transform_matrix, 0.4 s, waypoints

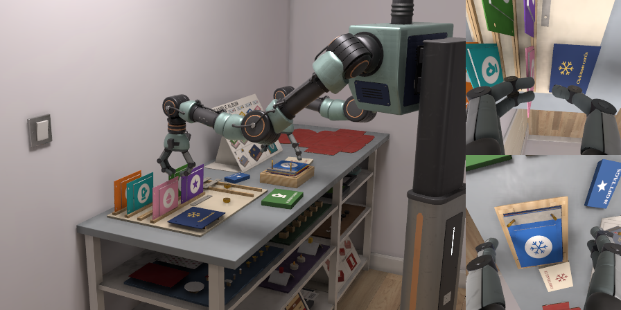R 615 -120 116, 7 0 -100, 97 22 7, 126, tips 0 -81 142, 12 80 143, -12 79 144. L 593 431 150, 3 1 -100, -95 -30 -3, 24, tips 0 21 130, 12 -20 131, -12 -20 131. Base. Camera -898 1634 741, 69 -68 -26, -70 -71 0
right matrix: -0.221 0.973 0.067 0.615 0.975 0.222 -0.002 -0.120 -0.017 0.065 -0.998 0.116; gripper: 0.126; thumb: 0.000 -0.081 0.142; index: 0.012 0.080 0.143; middle: -0.012 0.079 0.144
left matrix: 0.305 -0.952 0.027 0.593 -0.952 -0.304 0.012 0.431 -0.003 -0.030 -1.000 0.150; gripper: 0.024; thumb: 0.000 0.021 0.130; index: 0.012 -0.020 0.131; middle: -0.012 -0.020 0.131
base: 0.000 0.000 0.000

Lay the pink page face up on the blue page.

right matrix: -0.222 0.973 0.068 0.616 0.975 0.223 -0.003 -0.117 -0.018 0.065 -0.998 0.117; middle: -0.012 0.079 0.143
left matrix: 0.305 -0.952 0.027 0.593 -0.952 -0.305 0.009 0.434 -0.001 -0.028 -1.000 0.149
base: 0.000 0.001 0.000
